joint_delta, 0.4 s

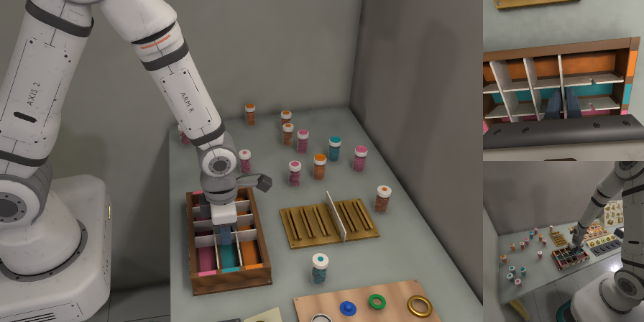R joints 2 26 137 0 17 3, 417 -11 24, 0 0 -100, -8 -100 0, 10. Torso joints 464. Base. Camera 347 -622 704, 14 78 -61, 97 -22 -5

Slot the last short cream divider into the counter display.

R500483500500517500505
